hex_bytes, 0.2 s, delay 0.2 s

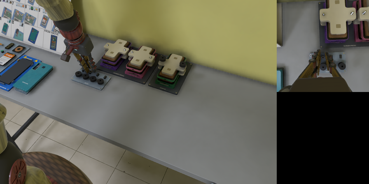R -217 712 805, 10 97 22, 90 0 -43, 17. Base. Camera 744, -2 73 68, 100 2 0

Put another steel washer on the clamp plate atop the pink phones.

8058007F0800800800DF8800800800
